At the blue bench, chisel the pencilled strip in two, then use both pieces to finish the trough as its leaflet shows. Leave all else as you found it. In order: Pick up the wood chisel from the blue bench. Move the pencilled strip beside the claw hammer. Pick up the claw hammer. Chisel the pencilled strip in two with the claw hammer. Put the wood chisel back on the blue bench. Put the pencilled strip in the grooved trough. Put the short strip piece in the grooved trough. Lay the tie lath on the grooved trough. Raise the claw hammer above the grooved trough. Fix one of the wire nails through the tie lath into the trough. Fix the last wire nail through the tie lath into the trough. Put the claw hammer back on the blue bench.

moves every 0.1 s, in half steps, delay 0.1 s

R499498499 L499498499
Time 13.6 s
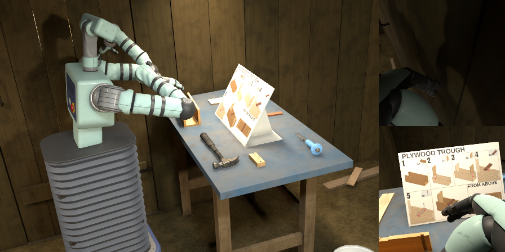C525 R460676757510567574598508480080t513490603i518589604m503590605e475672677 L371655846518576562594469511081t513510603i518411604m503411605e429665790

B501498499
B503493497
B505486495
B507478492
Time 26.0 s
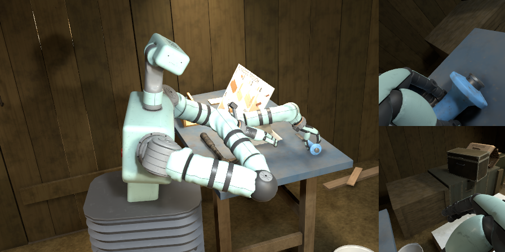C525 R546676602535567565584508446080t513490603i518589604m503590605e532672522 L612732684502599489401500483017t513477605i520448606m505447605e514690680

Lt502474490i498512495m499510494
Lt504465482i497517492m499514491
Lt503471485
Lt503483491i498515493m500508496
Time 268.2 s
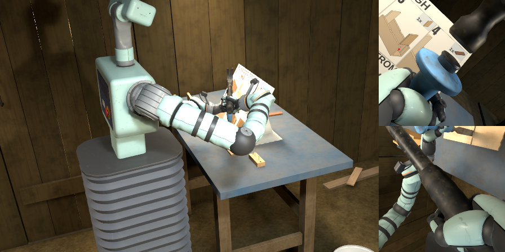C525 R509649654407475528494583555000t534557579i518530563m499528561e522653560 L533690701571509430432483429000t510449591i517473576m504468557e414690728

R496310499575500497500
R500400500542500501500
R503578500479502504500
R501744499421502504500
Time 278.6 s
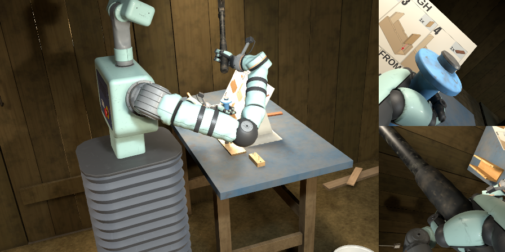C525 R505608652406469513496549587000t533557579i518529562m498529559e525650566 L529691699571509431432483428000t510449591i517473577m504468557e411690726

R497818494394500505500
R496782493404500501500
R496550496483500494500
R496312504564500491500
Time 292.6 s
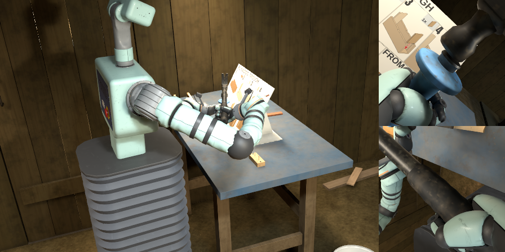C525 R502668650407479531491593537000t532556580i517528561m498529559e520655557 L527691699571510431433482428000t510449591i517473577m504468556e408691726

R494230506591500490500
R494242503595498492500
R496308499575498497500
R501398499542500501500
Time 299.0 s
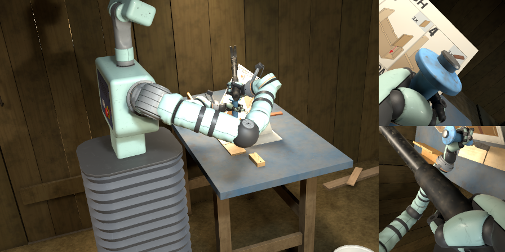C525 R515643655406480528500581558000t533556579i518529562m498528560e525648562 L540690702571506430432482429000t510449591i517473577m504468556e420689728

L499508501
L497512500
L497512500
hold
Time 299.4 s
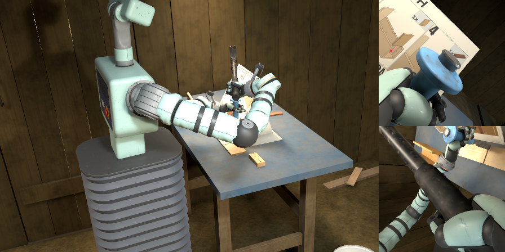C525 R515643655406480528500581558000t533556579i518529562m498528560e525648562 L540691702571507430432483429000t510449591i517473577m504468556e421689728

hold
hold
hold
hold
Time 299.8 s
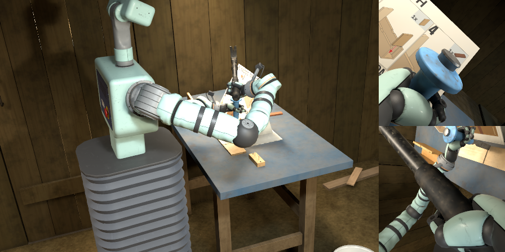C525 R515643655406480529500581558000t533556579i518529562m498528560e525648562 L541691702571508430432483428000t510449591i517473577m505468556e421689728

L496502501
L496496501e498496507
L497498503e500496508
L497502503e499498501
L494508500e497500497
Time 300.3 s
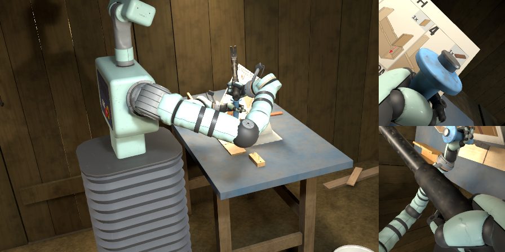C525 R515643655406480529500581558000t533556579i518529562m498528560e525648562 L541690703571507430432482429000t510449591i517473577m504468556e421688729

R496494499 L493512498e499502496
Le499504496
hold
hold
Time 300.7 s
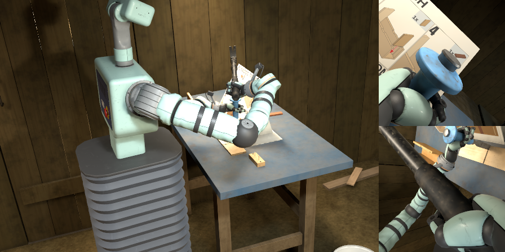C525 R515643655406480528500581558000t533556579i518529562m498528560e525648562 L540691702571508430432483429000t510449591i517473577m504468556e421688729

hold
L497502503
L497496503
L496498504
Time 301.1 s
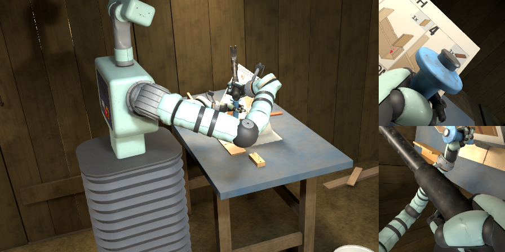C525 R515643655406480529500581558000t533556579i518529562m498528560e525648562 L540691703571509430432483428000t510449591i517473577m504468556e421688730

L496502504
L494506503
L494510500
L494512500
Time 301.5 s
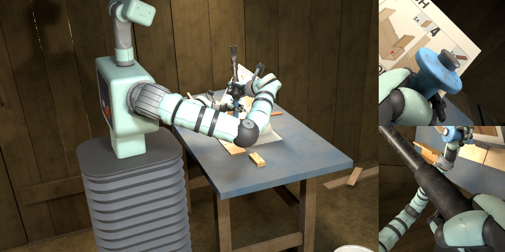C525 R515643655406480529500581558000t533556579i518529562m498528560e525648562 L540690703571507430432483429000t510449591i517473577m504468556e421688730

hold
hold
L500510503
R499484501511500497500
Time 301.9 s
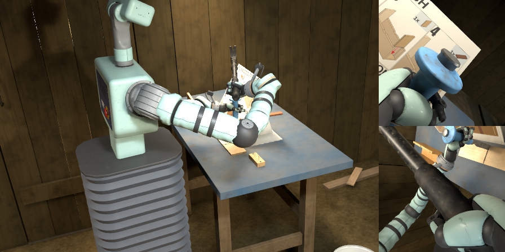C525 R515643655406480529500581558000t533556579i518529562m498528560e525648562 L540691703571508430432483428000t510449591i517473577m505468556e421688730

R499420504534498501500
R498352507559496501500
R497320506571494501500
R496354504559494504500
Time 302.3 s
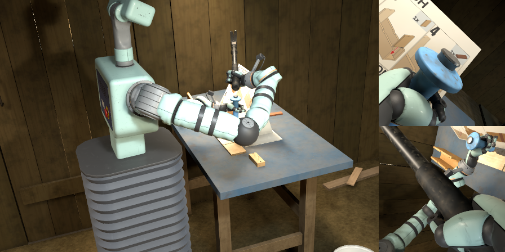C525 R515627655406474523498568573000t533556579i518529562m498528560e526647565 L540691703571509430432483428000t510449591i517473577m505468556e421687730

R497536503497498506500
R501732501429502505500
R503820494394502505500
R500784492401500501500
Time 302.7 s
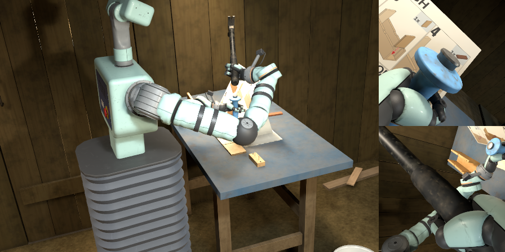C525 R515634656407471522495571570000t532556580i518529562m498529559e525650565 L540691703571508430432483429000t510449591i517473577m505468556e421687730

R497552497482500495500
R494314506564500491500
R494230506593498490500
R497242503595498492500
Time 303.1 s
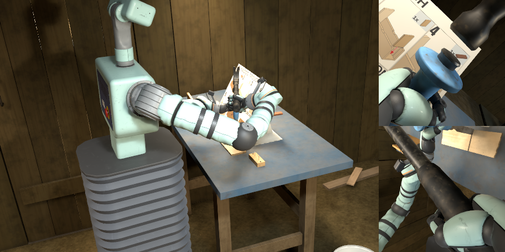C525 R515649656408474528493584554000t534556579i518529563m499528561e524651564 L541691703571509430432483428000t510449591i517473577m505468556e421688730

R499308501575500497500
R501400501542500501500
R504580501479502504500
R501746499421502504500
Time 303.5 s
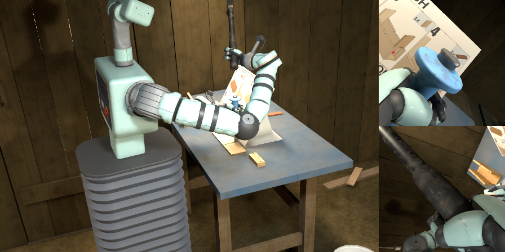C525 R515608655406469513496548587000t532556579i518529562m498529560e527646571 L540691703571508430432483428000t510449591i517473577m505468556e421688730

R500818494392500504500
R499780493401500501500
R496550499483500494500
R494314506567500491500
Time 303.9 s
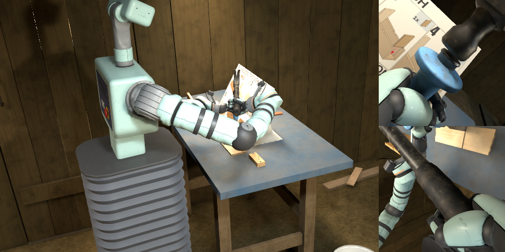C525 R516667655408478532491593537000t532556579i517529562m498529559e524653566 L540691703571509430432483428000t510449591i517473577m505468556e421687730

R496228507592498491500
R497240503595498492500
R497310500575500497500
R501398501542500501500
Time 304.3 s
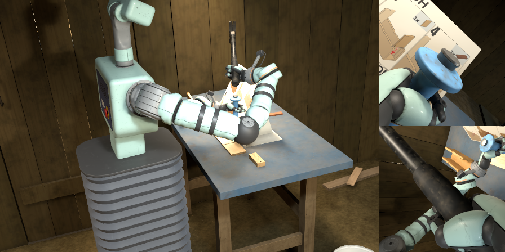C525 R515620656406470518495562579000t533556579i518529562m498529559e526647567 L540691703571508430432483428000t510449591i517473577m505468556e421687730

R504578501480502503500
R501746499421502504500
R500818494391500505500
R499782493401500501500
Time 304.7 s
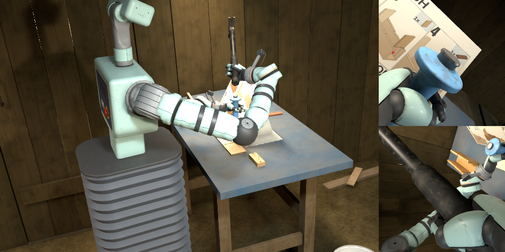C525 R515634656407471523495571570000t532556579i518529562m498529559e525650565 L540691703571508430432483429000t510449591i517473577m505468556e421687730

R497550497485500496500
R494316506567500491500
R496230507592500491500
R497238503595500492500
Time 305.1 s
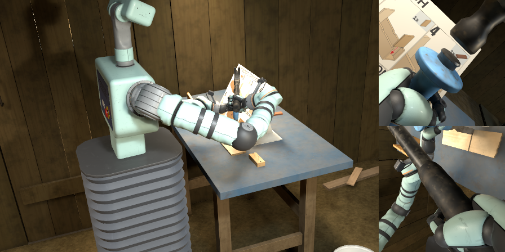C525 R515649656408474528493584554000t534556579i518530563m499528561e524651564 L540691703571509430432483428000t510449591i517473577m505468556e421688730

R497308500574498495500
R500398500542498501500
R504580501480502503500
R503746500421502504500
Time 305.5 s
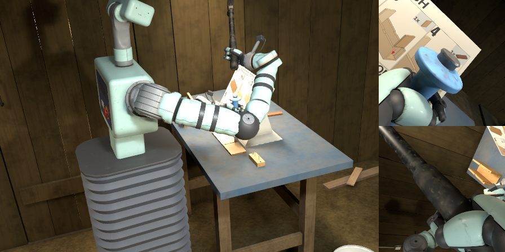C525 R515608655406468513495549587000t532556580i518529562m498529559e527646571 L540691703571508430432483428000t510449591i517473577m505468556e421688730

R500818494392502504500
R499782493401500501500
R497550497485500496500
R494314506567500491500
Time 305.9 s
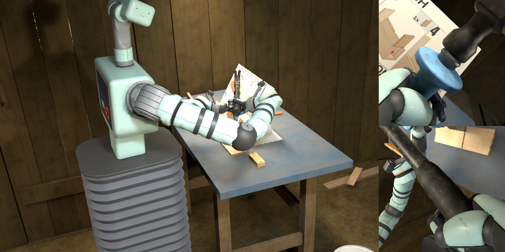C525 R516667655408478533491593537000t532556579i518529562m498530559e524653566 L540691703571509430432483428000t510449591i517473577m505468556e421687730

R496228507592498491500
R497240503595498492500
R497310500574500495500
R501400501542500501500
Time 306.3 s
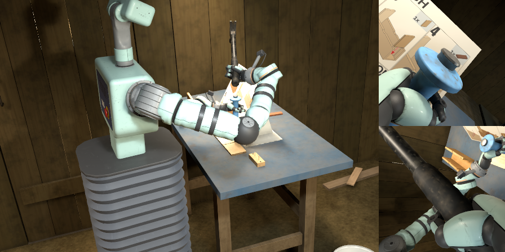C525 R515620656406470518495561579000t533556579i518529562m498529559e526647567 L540691703571508430432483428000t510449591i517473577m505468556e421688730

R504578501480502503500
R501744499421502504500
R500818494392502507500
R499782493402500503500
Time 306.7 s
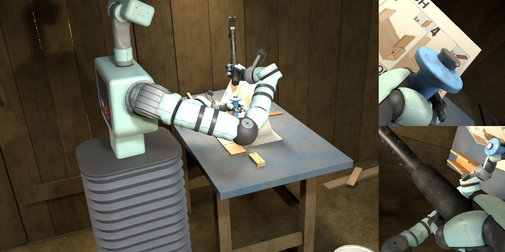C525 R515634656407471523495571570000t532556579i518529562m498529559e525650565 L540691703571508430432483429000t510449591i517473577m505468556e421687730

R496550499483498494500
R496314507565500490500
R496228507593500490500
R496240501595498492500
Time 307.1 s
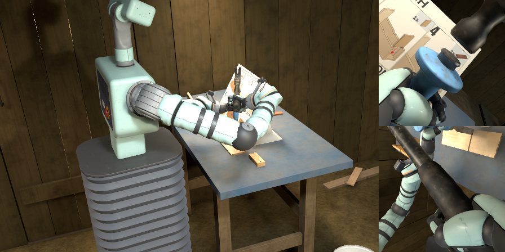C525 R516649656408474528493584554000t534556579i518530563m499528561e524651564 L541691703571509430432483429000t510449591i517473577m505468556e421687730

R497310500574498495500
R501400501542500501500
R504578501480502503500
R501744499421502504500
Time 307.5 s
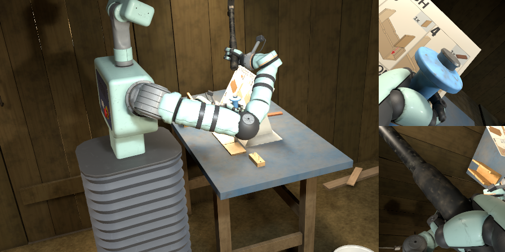C525 R515608655406468513496549587000t532556580i518529562m498529560e527646571 L540691703571508430432483429000t510449591i517473577m505468556e421688730

R500818494394500505500
R499782493402500503500
R496550499483500494500
R494332506558500491500
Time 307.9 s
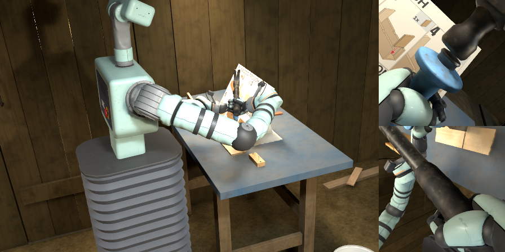C525 R516667655408478533491592537000t532556580i517529562m498529559e524653566 L540691703571509430432483428000t510449591i517473577m505468556e421687730

R494334503557498492500
R496430499
R499490499
hold
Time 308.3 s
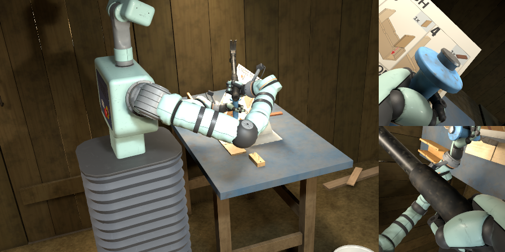C525 R515642655407474525495579561000t532556580i517529562m498529559e525650564 L540691703571508430432483429000t510449591i517473577m505468556e421688730

L499508501
Rt497506496 L496498501
L496488501
L497488500
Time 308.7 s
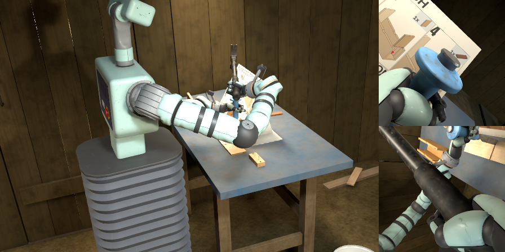C525 R515642655407473526494580560000t533556579i518529562m498529560e525650564 L540691703571508430432482429000t510449591i517473577m505468556e421688730

hold
L496498496
L496506496
L497510497
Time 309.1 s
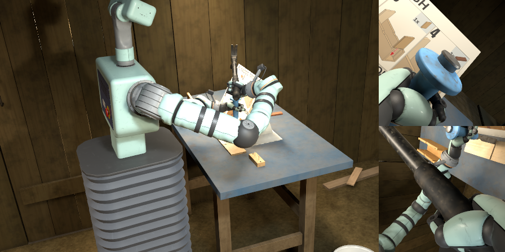C525 R515642656407473526494580560000t533556579i518529562m498529560e525650564 L540690704571507430432482429000t510449591i517473577m504468556e421688730

L499512499
hold
hold
L499510501
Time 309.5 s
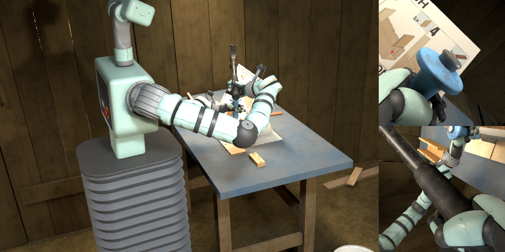C525 R515642655407473526494580560000t533556579i518529562m498529560e525650564 L540691703571508430432483429000t510449591i517473577m504468556e421688729

hold
R499482501511500497500
R499422501533500496500
R497356503557500495500
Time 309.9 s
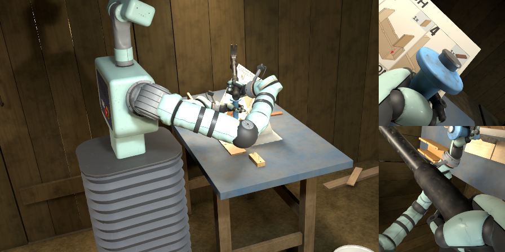C525 R515641655407473526494579561000t533556579i518529562m498529560e525650564 L540691703571508430432483428000t510449591i517473577m504468556e421688730

R497326503569500494500
R497358500557500495500
R499538499494502500500
R500732500428502503500
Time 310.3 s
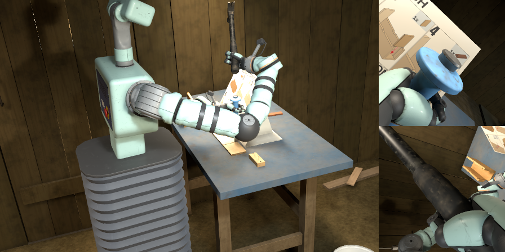C525 R515610655406469514496551586000t532556579i518529562m498529559e527646569 L540691703571508430432483428000t510449591i517473577m504468556e421688730

R501820496394502505500
R502786493400500503500
R497550497482498495500
R496314504565500490500
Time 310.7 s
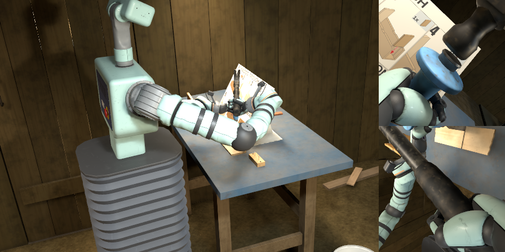C525 R516667655408478533491593537000t532556580i517529562m498529559e524653565 L540691703571509431432483428000t510449591i517473577m504468556e421688730

R494230506593500490500
R494242503595500492500
R497308500575498497500
R501398501542498501500
